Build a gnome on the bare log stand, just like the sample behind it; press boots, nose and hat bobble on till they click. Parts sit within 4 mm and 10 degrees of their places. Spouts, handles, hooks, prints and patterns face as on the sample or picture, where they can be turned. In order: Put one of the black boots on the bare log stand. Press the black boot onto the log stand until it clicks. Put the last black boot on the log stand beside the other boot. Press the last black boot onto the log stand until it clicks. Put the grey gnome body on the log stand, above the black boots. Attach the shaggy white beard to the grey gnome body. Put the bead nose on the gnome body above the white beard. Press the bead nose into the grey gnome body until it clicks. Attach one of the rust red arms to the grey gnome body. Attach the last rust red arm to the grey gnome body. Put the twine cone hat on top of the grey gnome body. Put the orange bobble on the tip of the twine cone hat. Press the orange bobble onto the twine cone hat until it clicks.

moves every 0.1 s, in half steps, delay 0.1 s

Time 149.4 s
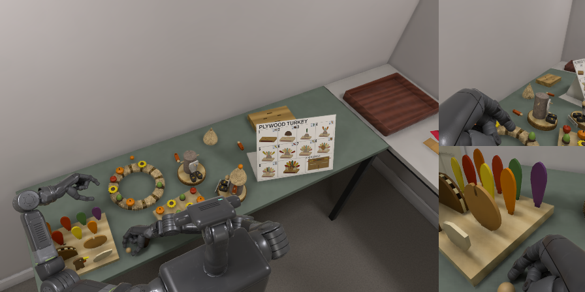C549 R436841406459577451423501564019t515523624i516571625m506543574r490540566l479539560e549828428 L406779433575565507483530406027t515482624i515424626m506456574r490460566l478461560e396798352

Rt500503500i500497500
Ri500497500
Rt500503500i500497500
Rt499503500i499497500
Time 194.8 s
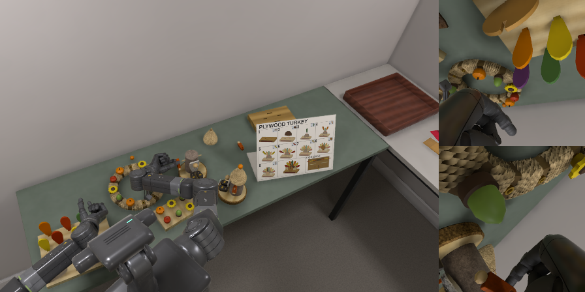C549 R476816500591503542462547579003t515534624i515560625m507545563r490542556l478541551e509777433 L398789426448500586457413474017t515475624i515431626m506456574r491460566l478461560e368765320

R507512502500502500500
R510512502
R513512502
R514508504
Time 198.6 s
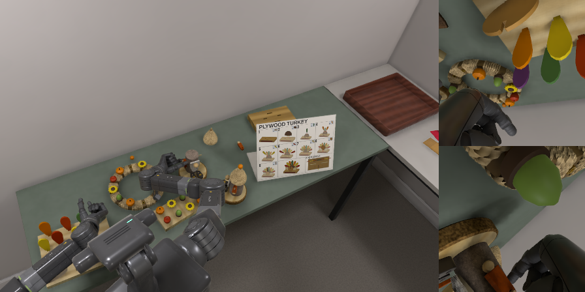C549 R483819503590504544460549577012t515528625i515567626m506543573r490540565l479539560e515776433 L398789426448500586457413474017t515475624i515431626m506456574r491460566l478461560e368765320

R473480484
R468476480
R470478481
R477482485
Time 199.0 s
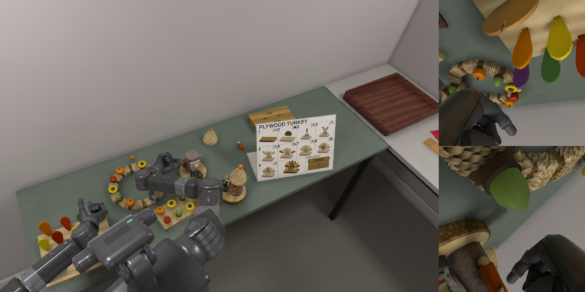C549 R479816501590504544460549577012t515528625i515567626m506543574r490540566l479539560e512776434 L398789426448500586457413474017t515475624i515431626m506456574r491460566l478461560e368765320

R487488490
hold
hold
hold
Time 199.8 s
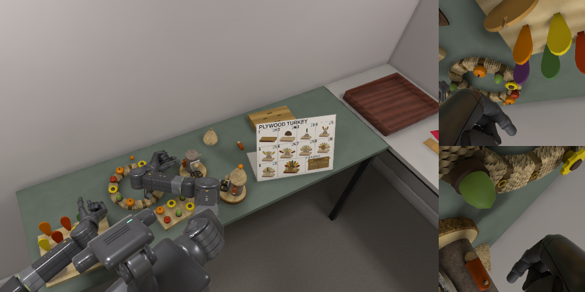C549 R475811501590504544460547578015t515526625i515568626m506543574r490540566l479539560e510776434 L398787427448500586457413474017t515475624i515431626m506456574r491460566l478461560e368763320

R487412543513510512500 L499422496
R486398549516510513500 L500424497
R489390549517510514500 L500440497
R490386547519512516500 L502458496
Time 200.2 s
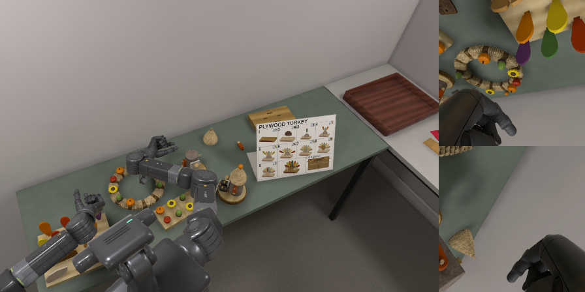C549 R472793511592508538462535586016t515525625i515568626m506543574r490540566l479539560e505768438 L398772426448500586457413474017t515475624i515431626m506456574r491460566l478461560e365754322

R495384544517512517500 L500478497
R497382539517512517500 L500490497
R503380537517512517500
R506384532516512515500
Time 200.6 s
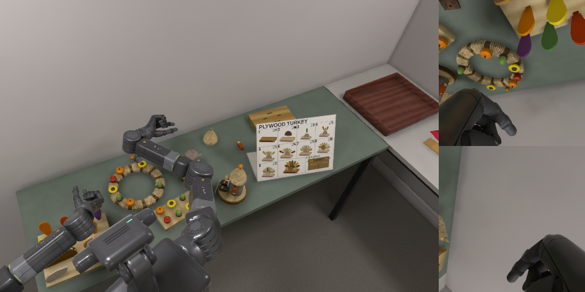C549 R472771519594515531466521592016t515525625i515568626m506543574r490540566l479539560e500760442 L398769426448500586457413474017t515475624i515431626m506456574r491460566l478461560e365753322

R509394526513510515500
R510408521512508514500
R507430515509506511500e488464508
R505452509506504508500e494472505
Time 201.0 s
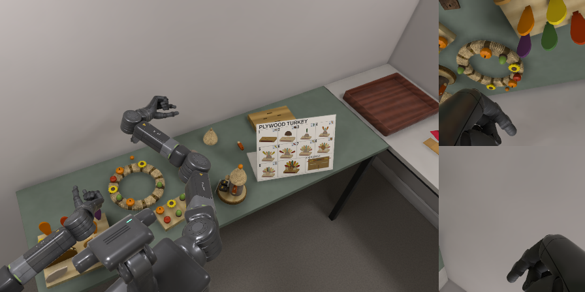C549 R474755523594520527470512595016t515525625i515568626m506543574r490540566l479539560e498754443 L398769426448500586457413474017t515475624i515431626m506456574r491460566l478461560e365753322

R501476502
hold
hold
hold
hold
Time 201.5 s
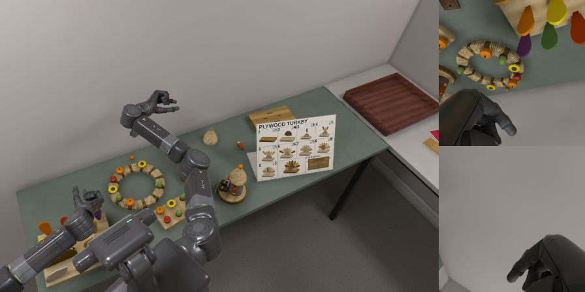C549 R474751524594522526471509595016t515525625i515568626m506543574r490540566l479539560e497750444 L398770426448500586457413474017t515475624i515431626m506456574r491460566l478461560e365753322

B499498499
B498491497
B495482494
B493471490
B490463486
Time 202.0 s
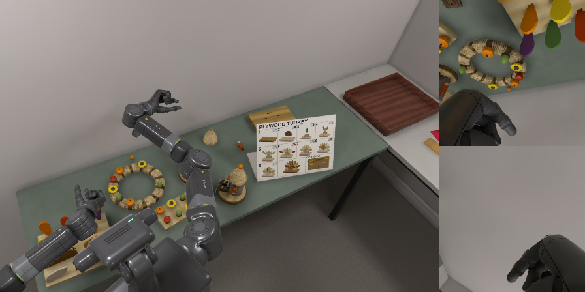C549 R477750526594522526472509596016t515525625i515568626m506543574r490540566l479539560e501750446 L401769428449500586456414474017t515475624i515431626m506456574r491460566l478461560e368753325

B488455483
R507500502 B486449481
B485445480
B484444479
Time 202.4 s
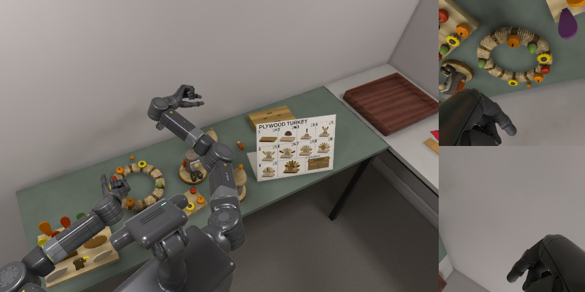C549 R504751536595522521477509597016t515525625i515568626m506543574r490540566l479539560e523750455 L422769442453500588456413477017t515475624i515431626m506456574r491460566l478461560e384753341

B484443478
B484444479
B485446480
B486451482
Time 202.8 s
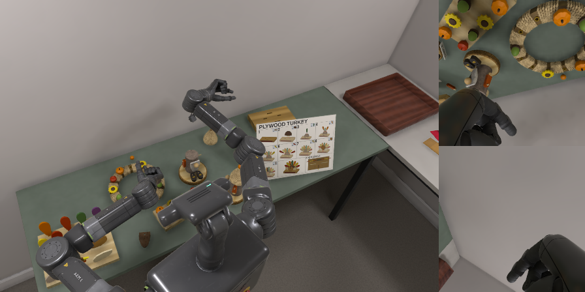C549 R542751548596522514483509598016t515525625i515568626m506543574r490540566l479539560e558750467 L454769460459500591454413480017t515475624i515431626m506456574r491460566l478461560e411753363

B489458484
B491465487
B493473490
B495483494
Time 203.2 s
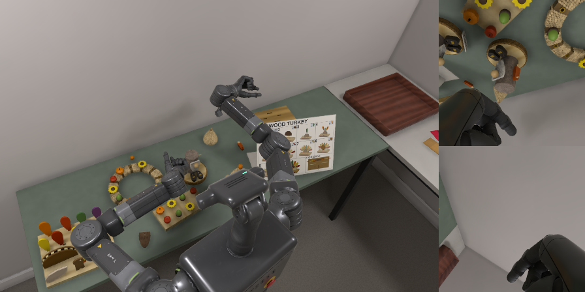C549 R565751554597522510487509599016t515525625i515568626m506543574r490540566l479539560e574750471 L474769470463500593454413482017t515475624i515431626m506456574r491460566l478461560e424753372

B498493497
B499494498
B499488496
B498478493
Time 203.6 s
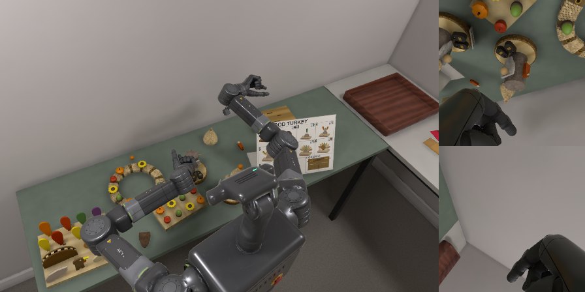C549 R571751555597522509489509599016t515525625i515568626m506543574r490540566l479539560e580750473 L479769472464500593453414482017t515475624i515431626m506456574r491460566l478461560e428753375

B497468489
B496460486
R513502502500500500500 B496453483
B495448481
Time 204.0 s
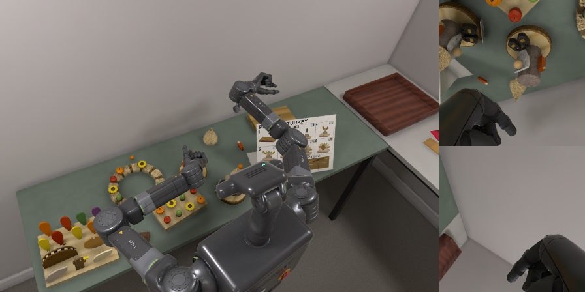C549 R591751562597522506492509599016t515525625i515568626m506543574r490540566l479539560e600750480 L496769482468500595452413484017t515475624i515431626m506456574r491460566l478461560e445753390

B494444480
B494443480
B494443480
B495444480
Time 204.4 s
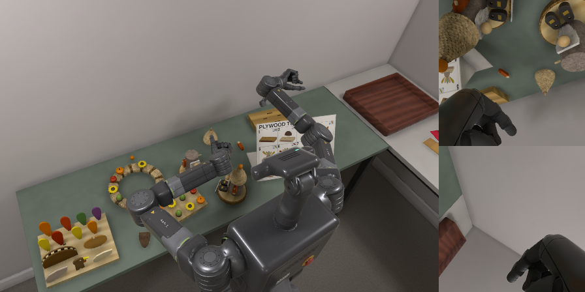C549 R619751570598522501497509600016t515525625i515568626m506543574r490540566l479539560e620750486 L520770495472500596452413486017t515475624i515431626m506456574r491460566l478461560e461753403

B495448481
B495452483
B496458485
B497465488
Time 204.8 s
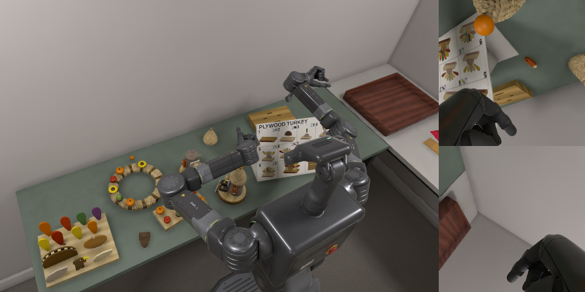C549 R650751577597522495503509600016t515525625i515568626m506543574r490540566l479539560e646750493 L547770508478500597451413489017t515475624i515431626m506456574r491460566l478461560e482753419

B498473490
B498483494
B499493497
hold
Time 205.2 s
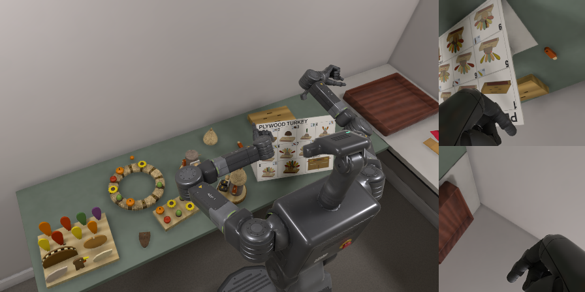C549 R666751580597522493506509599016t515525625i515568626m506543574r490540566l479539560e660750497 L561770514481500598451413491017t515475624i515431626m506456574r491460566l478461560e494753427

hold
hold
hold
hold
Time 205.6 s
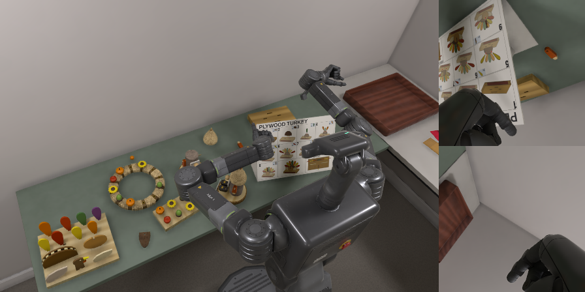C549 R665750579597521493506509599016t515525625i515568626m506543574r490540566l479539560e660750497 L560769513481500598451414490017t515475624i515431626m506456574r491460566l478461560e494753427

hold
hold
hold
hold
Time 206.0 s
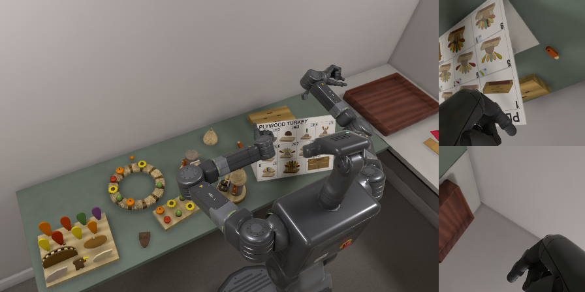C549 R667751580597522492506509599016t515525625i515568626m506543574r490540566l479539560e661750497 L562770514481500598451413491017t515475624i515431626m506456574r491460566l478461560e495753427

hold
R494492500504500505500 L495494494497496497500
R490484503509500508500 L489490491493492495500
R474476509516500515500 L476482484485486489500
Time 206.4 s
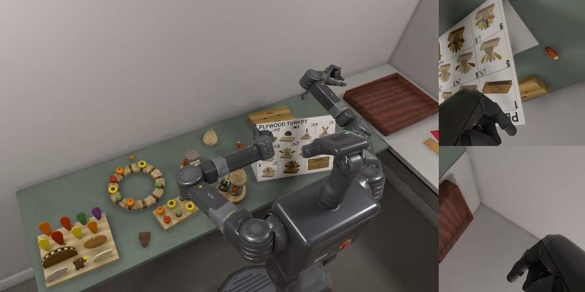C549 R666751580597522492506509599016t515525625i515568626m506543574r490540566l479539560e660750497 L561769514480501598450414491017t515475624i515431626m506456574r491460566l478461560e495753427

R456474516524500522500 L465480477476478484500
R432476521531502534500 L451478471469468476500
R416484524535502541500 L442480466464460470500
R402498523536504545500 L433482465462454467500
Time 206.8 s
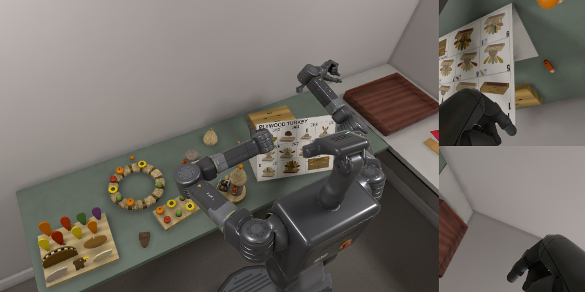C549 R656747584592540497507492599016t515525625i515568626m506543574r490540566l479539560e651747499 L553767509465520592441419496017t515475624i515431626m506456574r491460566l478461560e493749427

R396512520536504545500 L430482465462452464500
R395524516533506545500 L432486466463450463500
R396532510530508545500 L430486465465448462500
R396538504529510546500 L429488466465446462500
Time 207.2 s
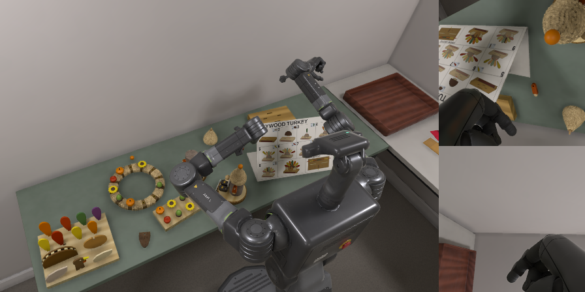C549 R636752590576565507515473595016t515525625i515568626m506543574r490540566l479539560e636747499 L539765503448552568425434494017t515475624i515430626m506456574r491460566l478461560e490747425

R398544500526512546500 L426490466468444462500
R398550495525512545500 L426492466471444459500
R400554491522514542500 L426492466473444460500
R402556486521516543500 L426492466473446460500
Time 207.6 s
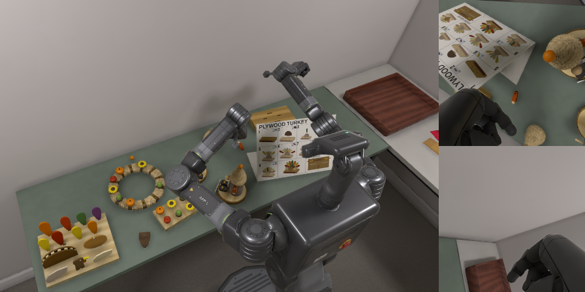C549 R618760591557581513530464588016t515525625i515568626m506543574r490540566l479539560e627747498 L527765496445574538416449479017t515475624i515430626m506456574r491460566l478461560e488746423

R406560483518516543500 L426492466476446460500
R407564477518518543500 L423492465478444458500
R409568473517518541500 L422492464479442457500
R410568469517520538500 L422494464481444459500
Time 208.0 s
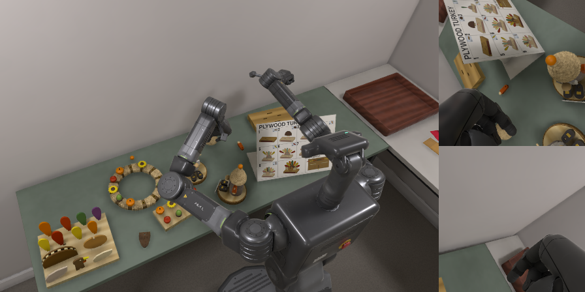C549 R599773589535591520549464579016t515525625i515568626m506543574r490540566l479539560e615749495 L513764489460592507417467455017t515475624i515430626m506456574r491460566l478461560e482748417

R415570465515520540500 L421494462482444457500
R418574459514522538500 L421494462484444456500
R423576455514522538500 L421496462485444455500
R426578450513522536500 L421496462488446455500
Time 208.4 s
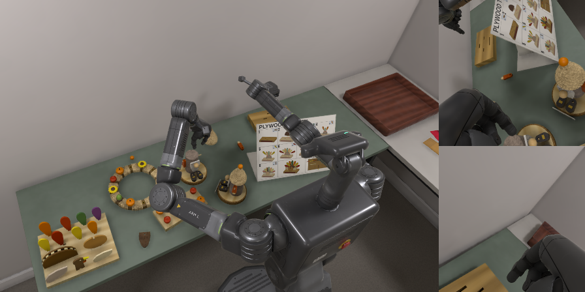C549 R581787584514595527568471568016t515525625i515568626m506543574r490540566l479539560e605752490 L499764482491598484432482429017t515475624i515430626m506456574r491460566l478461560e477751408

R432580445511524535500 L421496460490444454500
R438582437510524533500e481532474 L421496460491446452500
R445580432510522531500e493540480 L422496458493446451500
R452584425509520529500e509552482 L421496457494448450500
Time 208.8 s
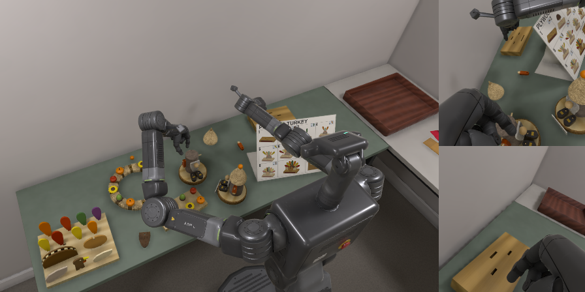C549 R564804573495593535584484552016t515525625i515568626m506543574r490540566l479539560e599760483 L482763474533593481462494408017t515475624i515430626m506456574r491460566l478461560e471755394

R460582422506518526500e510552481 L426496456496448449500
R468582417504516523500e517556480 L426498456498450449500e487518432
R476576416503512519500 L430498457501454452500
R485566424503508513500 L439498462503460458500
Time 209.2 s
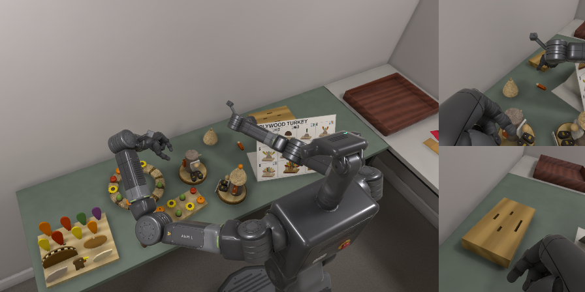C549 R556819560486590541590495543016t515525625i515568626m506543574r490540566l479539560e601768480 L470762467563578493490499400017t515475624i515430626m506456574r491460566l478461560e469758385

R492554436501504507500 L453498469504468465500
R498536457 L468498478502478475500
R501522473498498501500 L483498486503486485500
R501510486
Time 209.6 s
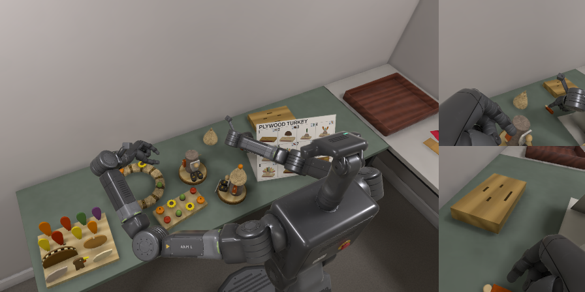C549 R553830547482589543592500539016t515525625i515568626m506543574r490540566l479539560e604779475 L460762461580559511514500401017t515475624i515430626m506456574r491460566l478461560e468762374

L500498497500498497500
hold
hold
hold
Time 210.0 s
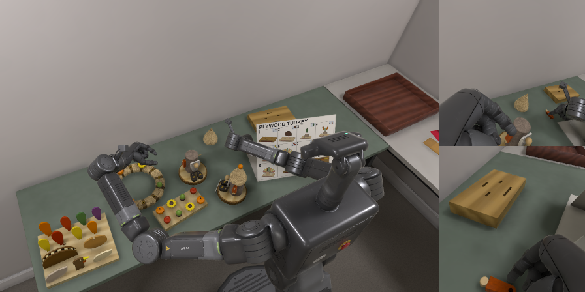C549 R553831546482589542592500540016t515525625i515568626m506543574r490540566l479539560e605780475 L459762461581557513515500401017t515475624i515430626m506456574r491460566l478461560e468762374

hold
hold
R506498500 L508498501
R507498502 L510498502
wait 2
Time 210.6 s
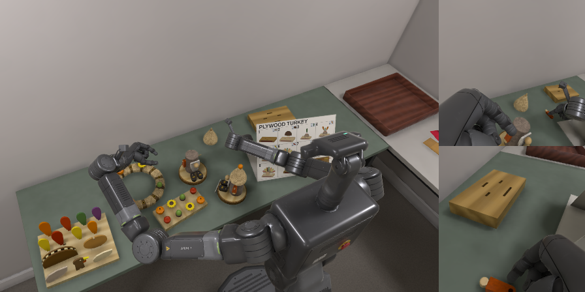C549 R553831546482589542592500540016t515525625i515568626m506543574r490540566l479539560e605780475 L460762461581557513515500401017t515475624i515430626m506456574r491460566l478461560e468762374

hold
R506502500
R510506502
R515514505
R516520507
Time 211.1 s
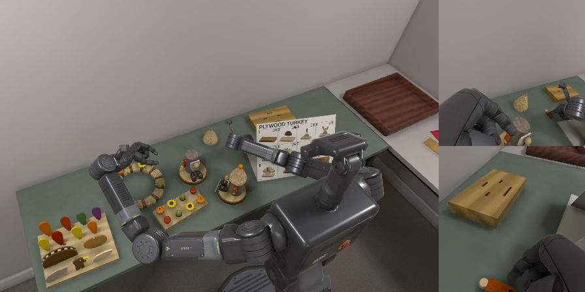C549 R554832547482589542592500540016t515525625i515568626m506543574r490540566l479539560e606780475 L460762461581557513515500401017t515475624i515430626m506456574r491460566l478461560e468762374

R516526507
R514528507500500500500
R511526504
R507520502
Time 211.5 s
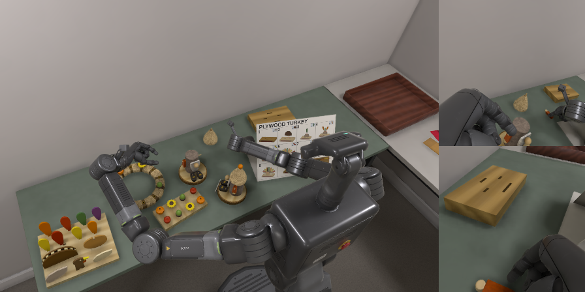C549 R556837548482589542592500540016t515525625i515568626m506543574r490540566l479539560e606781475 L460762461581557513515500401017t515475624i515430626m506456574r491460566l478461560e468762374

R504514499
R503508497
hold
hold
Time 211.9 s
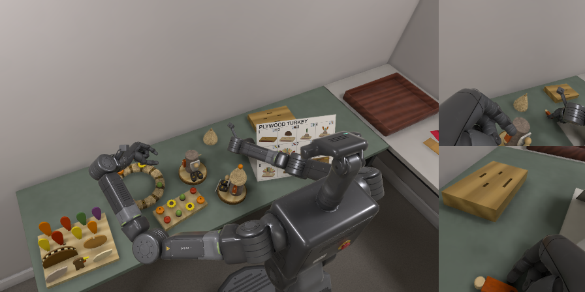C549 R557840549482589542592500540016t515525624i515568626m506543574r490540566l479539560e605781474 L460762461581557513515500401017t515475624i515430626m506456574r491460566l478461560e468762374

R503502500t500503500i500495500
Rt500506500i500493500
Ri501493500
Rt500505500i501491499
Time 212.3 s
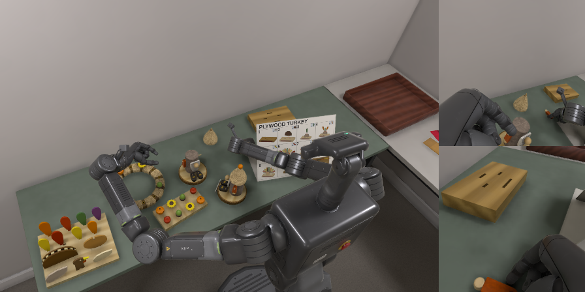C549 R557840549482589542592499540011t515529625i515565626m506543574r490540566l479539560e605781474 L460762461581557513515500401017t515475624i515430626m506456574r491460566l478461560e468762374

Rt500504500i501491499
Rt499504500i500493500
Rt500506498i501492497r500500499l500500499
Rt501514495i503486494m500500497r500500497l500500497
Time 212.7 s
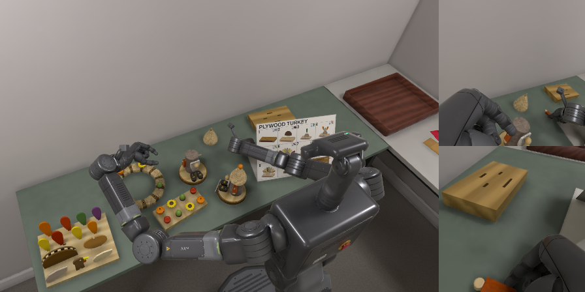C549 R557840549482589542592500540005t515531625i516559627m506543574r490540566l478539559e605781474 L460762461581557513515500401017t515475624i515430626m506456574r491460566l478461560e468762374

Rt502520492i504480491l501500497
Ri503481492m500500497r500500497
Rt501520493i502481492m500500497r500500497l501501498
Rm500500497l501500498
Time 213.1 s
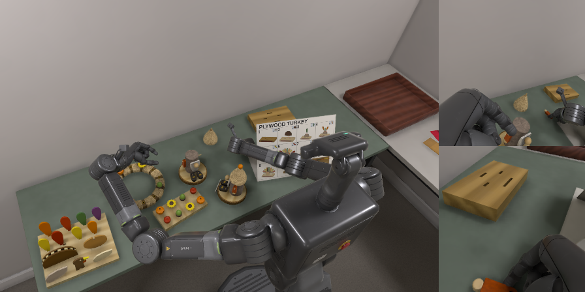C549 R556840549482589542592500540004t516532624i516558625m506543571r490540563l479539557e605781474 L460762461581557513515500401017t515475624i515430626m506456574r491460566l478461560e468762374

Rm500500497r500500497l500500498
Rm500500497l500500498
R504496499m500500497r500501497l500500498
R504486499
R505470506502502499500t502517495i503484494m500500497r500501498l500501498
